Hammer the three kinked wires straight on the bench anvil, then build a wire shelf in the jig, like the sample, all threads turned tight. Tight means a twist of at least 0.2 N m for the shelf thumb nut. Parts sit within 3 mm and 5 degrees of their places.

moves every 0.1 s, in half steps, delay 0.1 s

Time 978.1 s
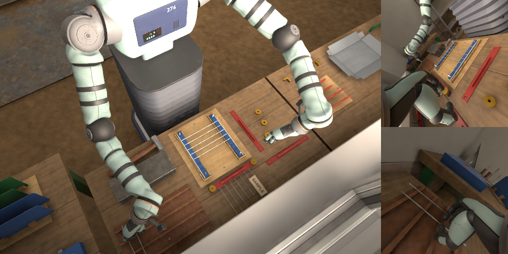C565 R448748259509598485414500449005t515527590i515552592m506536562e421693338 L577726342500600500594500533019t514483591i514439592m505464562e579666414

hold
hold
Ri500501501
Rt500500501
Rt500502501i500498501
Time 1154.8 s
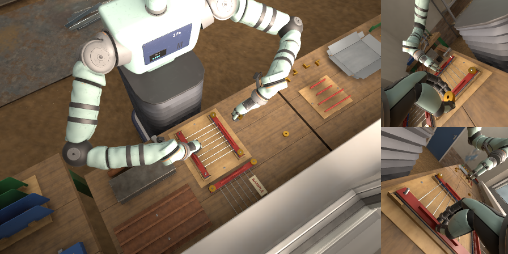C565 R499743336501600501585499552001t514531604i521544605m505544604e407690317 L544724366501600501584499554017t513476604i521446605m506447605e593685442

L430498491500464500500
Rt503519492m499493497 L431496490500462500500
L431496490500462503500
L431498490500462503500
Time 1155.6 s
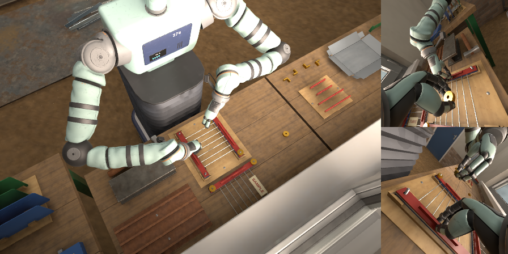C565 R499743336501600501585499552001t514531604i521544605m504545605e407690317 L511724360500600501538499592017t513476604i521446605m506447605e579700418

L431498490499462501500
L431496490499462501500
L432498491500462500500
L434504490500464500500
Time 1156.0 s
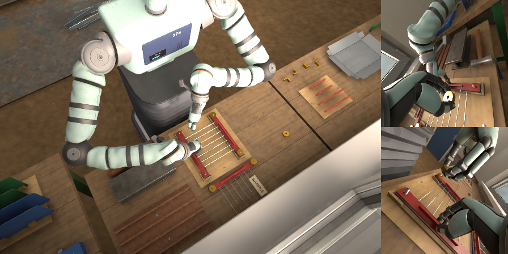C565 R498743336501600501585499552001t514531604i521544605m504545605e407690317 L496724358500600500510500600017t513476604i521446605m506447605e562706403

Rt502519492 L444514492500470500500t504475490m498513493
L462530497500480500500
L482538501499488501500
L494538503
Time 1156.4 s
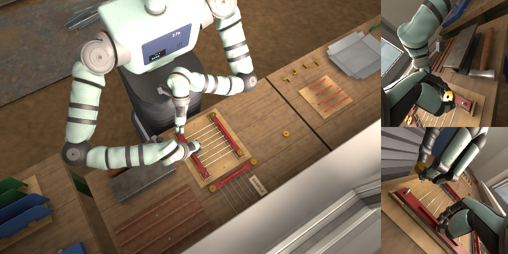C565 R498743335501600501585499552001t513531604i521544605m504545605e407690317 L485728356500600501491499600016t514476604i521446605m504448605e551710399

L500528503
L501512501t501476490m501511495
hold
hold
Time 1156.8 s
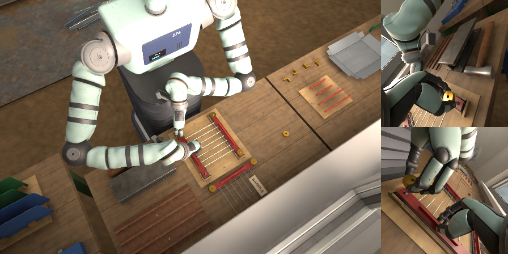C565 R498743335501600501585499552001t513531604i521544605m504545605e407690317 L484735356499600500489500599016t514476604i521446605m504449604e551712401

hold
hold
hold
hold
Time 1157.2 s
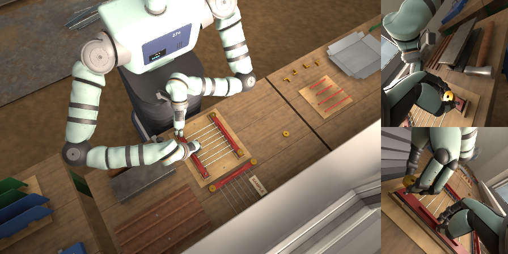C565 R498743335501600501585499552001t513531604i521544605m504545605e407690317 L485735356499600500489500599016t514476604i521446605m505448604e551712401

L501498504
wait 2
L501496501
hold
L501498501
L504502504t500476491i497514495m500511495
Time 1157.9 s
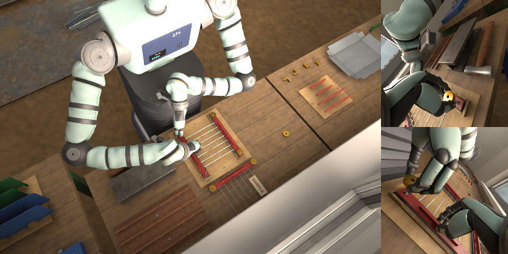C565 R498743335501600501585499552001t513531604i521544605m504545605e407690317 L485735356499600500489500599016t514476604i521446605m505448604e551712401

L507506505499500499500
L506508503
Rt501518492 L503508503
hold
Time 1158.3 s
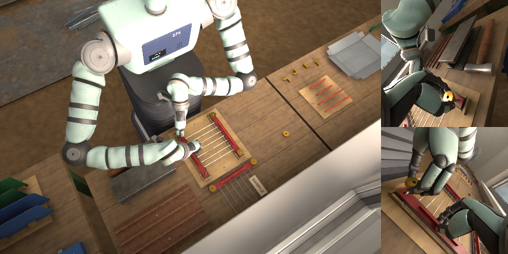C565 R498743335501600501585499552001t513531604i521544605m504545605e407690317 L486737356500600500489500599017t512476604i520446605m505448605e552712402

hold
hold
hold
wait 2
L496498501
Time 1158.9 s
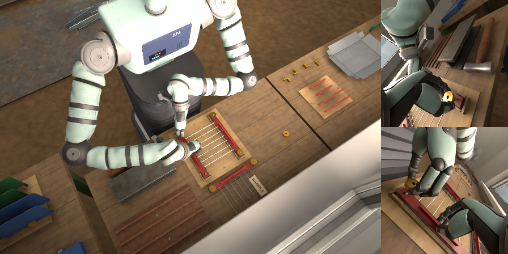C565 R498743335501600501585499552001t513531604i521544605m504544605e407690317 L486737356500600500489500599017t512476604i520446605m505448605e552712402

hold
hold
Ri497490496 L499496501500498500500
hold
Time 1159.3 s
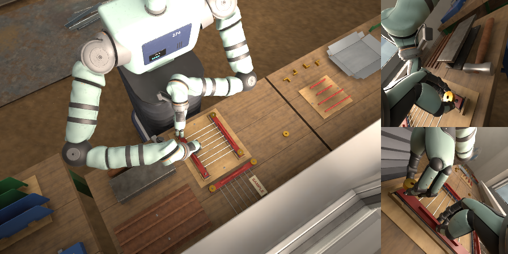C565 R498743335501600501585499552001t513531604i521544605m504544605e407690317 L485737356500600500489500599017t512476604i520446605m505448605e552712402

hold
hold
hold
hold
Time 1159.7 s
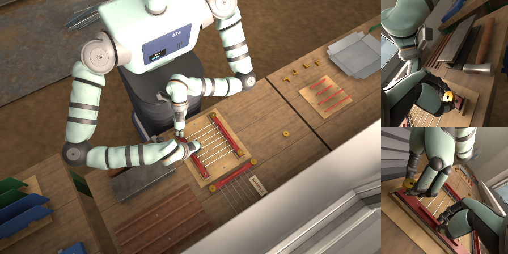C565 R498743336501600501585499552001t513531604i520544605m504544605e407690317 L485737356500600500488500599017t512476604i520446605m505448605e551712402

L503500503499502499500
L503502503t503475491
L503502503
L500502503
